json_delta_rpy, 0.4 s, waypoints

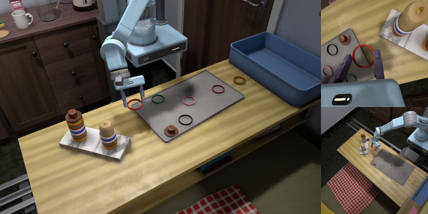R 561 -325 130, 58 -11 -80, -19 -98 0, 55. Base. Camera 1245 -585 775, -64 37 -68, 51 86 -2

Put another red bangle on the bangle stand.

{"arm": {"position": {"x": 33.8, "y": -125.0, "z": 29.0}, "rotation": {"roll": -0.2, "pitch": 0.2, "yaw": -17.6}, "grip": 0.68}, "base": {"forward": 0.0, "left": -0.2, "turn_left": 0.0}}
